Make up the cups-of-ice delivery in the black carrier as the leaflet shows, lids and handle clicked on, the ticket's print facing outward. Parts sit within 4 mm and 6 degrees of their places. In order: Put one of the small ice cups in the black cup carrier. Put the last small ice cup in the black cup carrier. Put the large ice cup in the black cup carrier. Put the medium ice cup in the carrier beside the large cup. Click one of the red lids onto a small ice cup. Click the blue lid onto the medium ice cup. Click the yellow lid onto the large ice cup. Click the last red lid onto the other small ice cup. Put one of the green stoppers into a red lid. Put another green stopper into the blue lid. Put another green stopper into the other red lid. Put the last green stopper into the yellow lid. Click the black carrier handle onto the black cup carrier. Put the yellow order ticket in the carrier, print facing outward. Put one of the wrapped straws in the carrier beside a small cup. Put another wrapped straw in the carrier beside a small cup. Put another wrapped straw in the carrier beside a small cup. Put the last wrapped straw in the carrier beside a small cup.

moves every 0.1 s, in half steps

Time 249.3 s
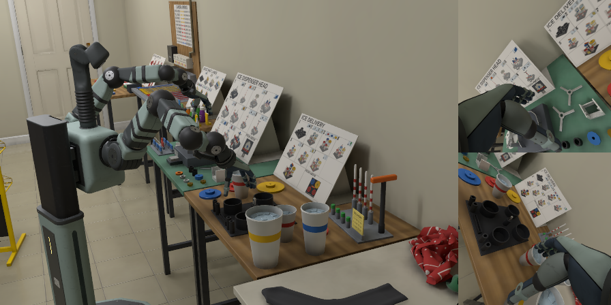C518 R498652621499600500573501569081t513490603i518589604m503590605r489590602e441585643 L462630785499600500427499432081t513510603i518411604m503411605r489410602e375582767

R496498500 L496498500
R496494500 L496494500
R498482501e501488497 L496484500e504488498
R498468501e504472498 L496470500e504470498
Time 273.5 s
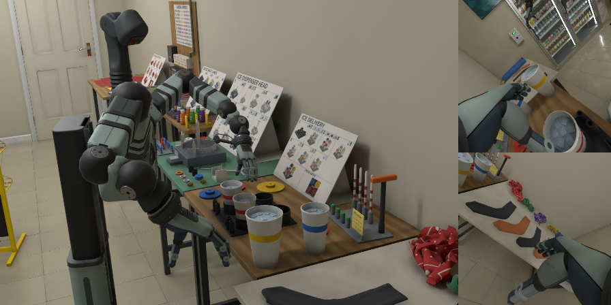C518 R480622463499600501599501515081t513490603i518589604m503590605r489590602e446556513 L503654656489597476464519591081t512525595i518396595m503397596r489397594e451583730

L499432503475476517500t501507494m500491493
L499440498475474517500t501504496r500494495
L500448496474474515500t501502498
L500460491474476515500
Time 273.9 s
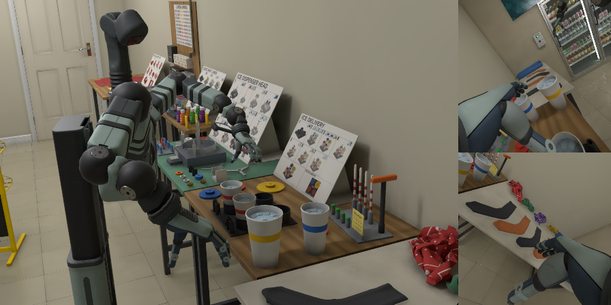C518 R480622463499600501599501515081t513490603i518589604m503590605r489590602e446556513 L504641655485589456445529578081t513531590i518390590m503389591r489390588e444586735

L503470487476476514500t500501499
L503482480477476516500
L503492476475476517500
L503504471474474515500
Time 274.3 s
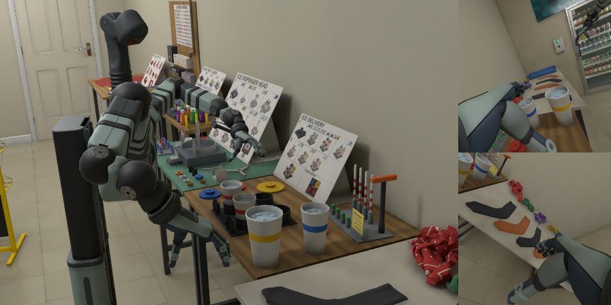C518 R480622463499600501599501515081t513490603i518589604m503590605r489590602e446556513 L505638649484577439429534561081t513531589i518390590m503389591r489389588e442590737

L503512467474474515500
L503524462474476515500
L505534457474476515500
L506542454476474514500
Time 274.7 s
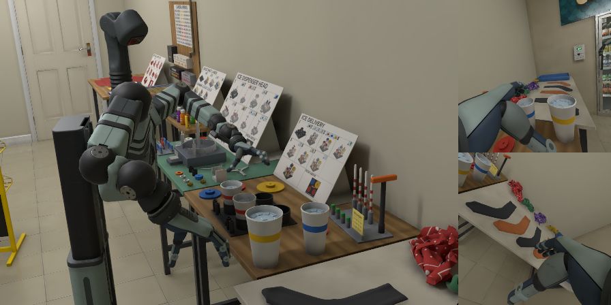C518 R480622463499600501599501515081t513490603i518589604m503590605r489590602e446556513 L506643640488563423415534541081t513531589i518390590m503389591r489389588e446596736

L507548452476474514500
L506550450474474515500
Re498500501 L504550451474476515500e547568474
L504550451476476514500
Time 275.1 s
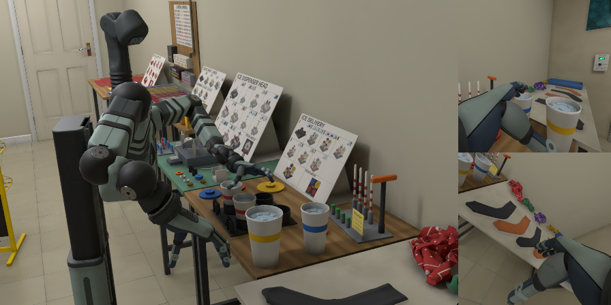C518 R480623463499600501599501514081t513490603i518589604m503590605r489590602e446556513 L508653629497547412406529518081t513531589i518390590m503389591r489389588e456607732

L504550451477474516500
L505550448475474517500
L505550448474474515500
L504552451476474514500
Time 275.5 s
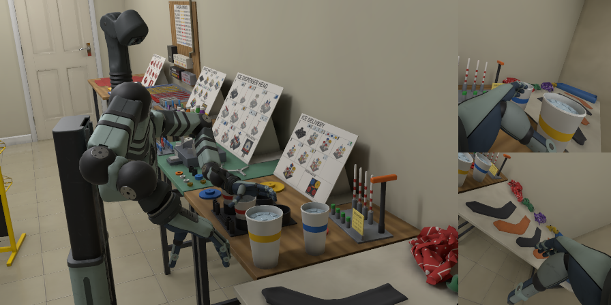C518 R480622463499600501599501515081t513490603i518589604m503590605r489590602e446556513 L511664617510530405402518496081t513531589i518390590m503389591r489389588e465625722

L503552453476476514500
L502554463476476514500
L500556473478476514500
L498550483481480512500
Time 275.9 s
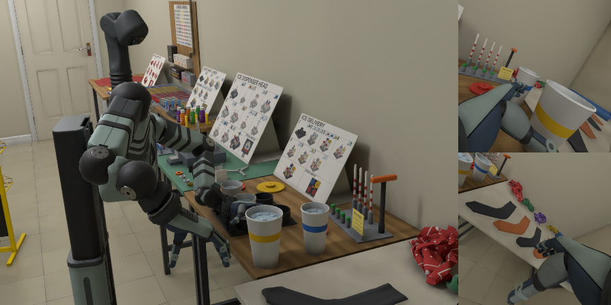C518 R480622463499600501599501515081t513490603i518589604m503590605r489590602e446555513 L512675609524516404403505477081t513531589i518390590m503389591r489389588e466643710

L497540490485484510500
L496526497489490505500
L498514501495494503500
L499506503
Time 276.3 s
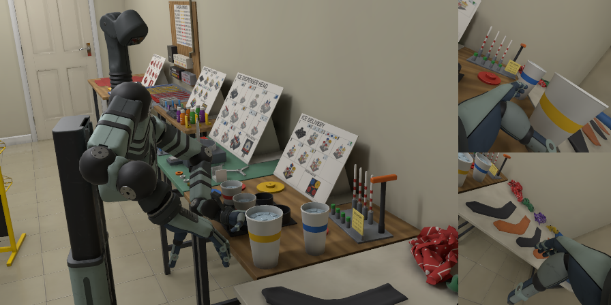C518 R480622463499600501599501515081t513490603i518589604m503590605r489590602e446555513 L512680609530511405405499470081t513531589i518390590m503389591r489389588e464651705

hold
hold
hold
L504500478499500498500e503512479
L514500453e510520457
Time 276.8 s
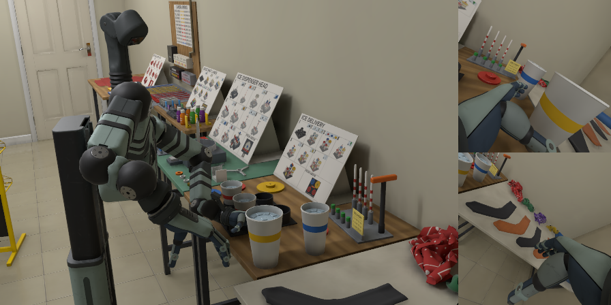C518 R480622463499600501599501515081t513490603i518589604m503590605r489590602e446555513 L512680607530511405405500470081t513531589i518390590m503389591r489389588e464652703

L517502444
L516502447
L512502458
L509500469
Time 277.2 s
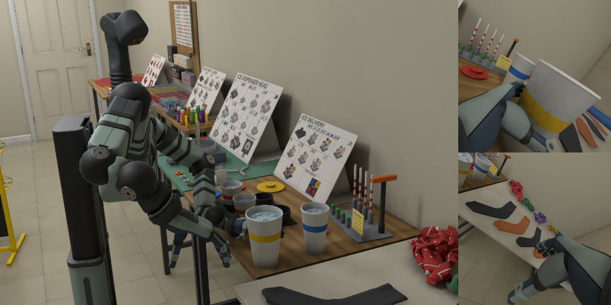C518 R480623463499600501599501515081t513490603i518589604m503590605r489590602e446555513 L516681595530510405405500470081t513531589i518390590m503389591r489389588e467655693

L504500482
L502500490
hold
hold
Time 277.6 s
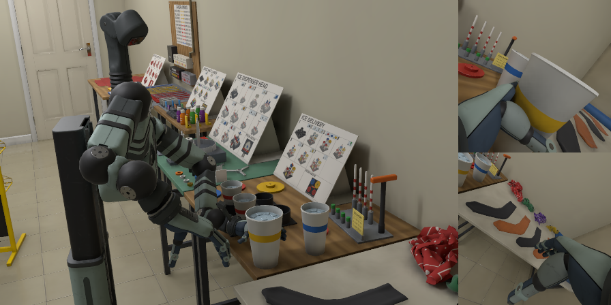C518 R480622463499600501599501515081t513490603i518589604m503590605r489590602e446555514 L517681593530510405405500470081t513531589i518390590m503389591r489389588e468656690

hold
L496500502t500497503i500503503m500504503r500503503
L498502501t500493506i500507506m500507506r500506506
L498502501t500490508i500503503m500510508r500509508
Lt500490507i500498498m500511508r500511508
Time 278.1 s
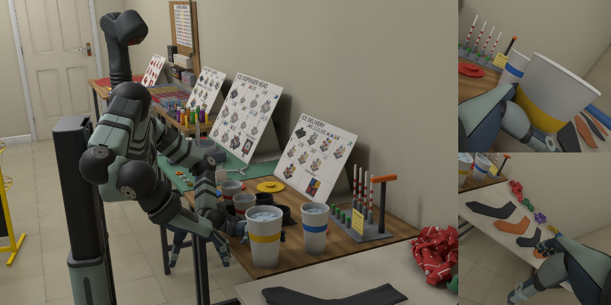C518 R480622463499600501599501515081t513490603i518589604m503590605r489590602e446555513 L517682593530510405405500470081t513524595i518394594m503397598r489396595e468656690

Lt500499502m500512507r500512507
Lt500508493m500512506r500512506
Lt500509493m500511504r500511504
Lt500498500i500503502m500501500r500497498
